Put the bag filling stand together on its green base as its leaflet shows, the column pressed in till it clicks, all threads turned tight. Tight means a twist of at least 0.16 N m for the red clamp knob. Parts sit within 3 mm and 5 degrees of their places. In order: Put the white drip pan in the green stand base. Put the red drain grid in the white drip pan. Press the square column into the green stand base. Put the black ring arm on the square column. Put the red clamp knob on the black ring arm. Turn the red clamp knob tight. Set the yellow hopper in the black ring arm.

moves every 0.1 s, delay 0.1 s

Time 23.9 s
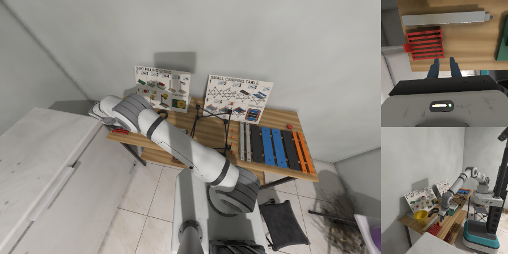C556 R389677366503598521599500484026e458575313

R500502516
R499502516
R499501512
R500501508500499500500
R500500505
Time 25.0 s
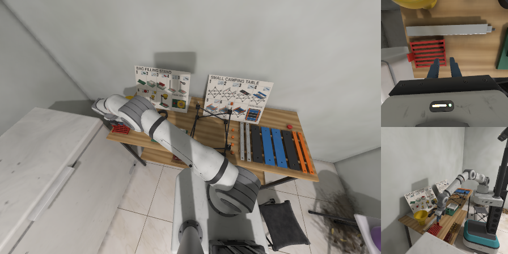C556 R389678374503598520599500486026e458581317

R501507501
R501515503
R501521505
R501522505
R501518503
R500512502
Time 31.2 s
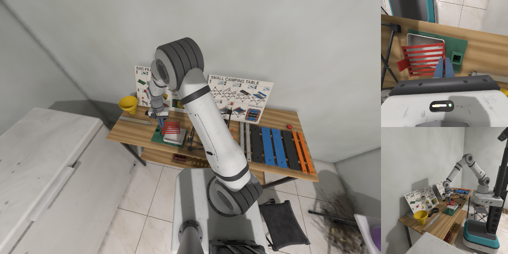C556 R457668363500598479400500500004e494542324

R510515499500515500500
R505513499500511500500
R502509500500508500500
R501505500
R500502500500502500500
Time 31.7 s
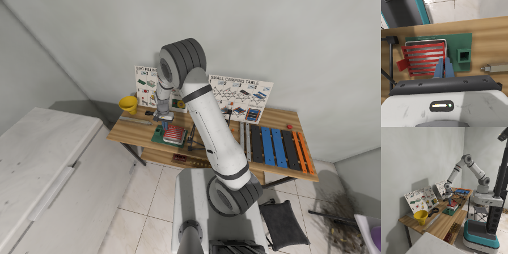C556 R461674363495598479402500521004e496544327

R500500499
hold
hold
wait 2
R501504500
R501509499
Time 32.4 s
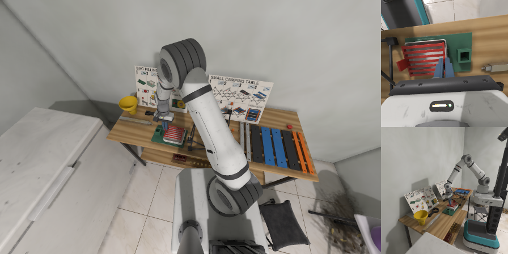C556 R461675363495598480403500522004e496544327

R501517499
R500523499
R500520500
R500512500
R500505500
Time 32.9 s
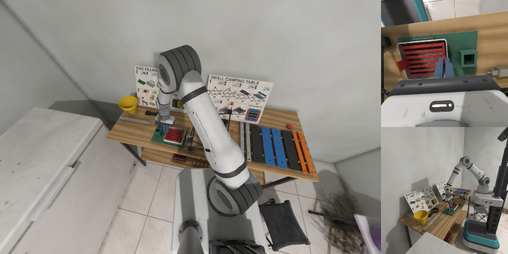C556 R461684362495598479403500522004e493549331

hold
hold
R500499500500500501500
hold
hold
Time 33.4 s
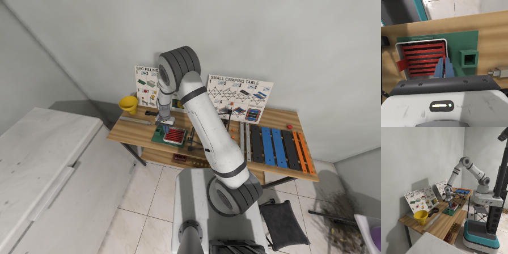C556 R461684362495598480403499522004e493550331

R500500500500500500511
hold
hold
hold
hold
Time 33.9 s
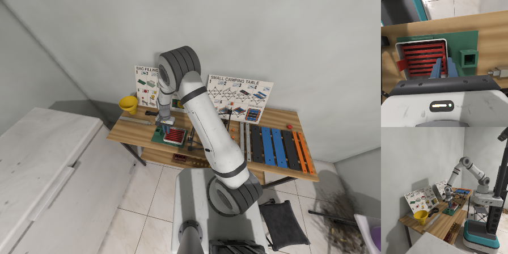C556 R461684362495598480403499522015e493550331

hold
R501486502
R501472505500501500527
R496465509499508502500
R490469512497514505500
R483475514496517506500
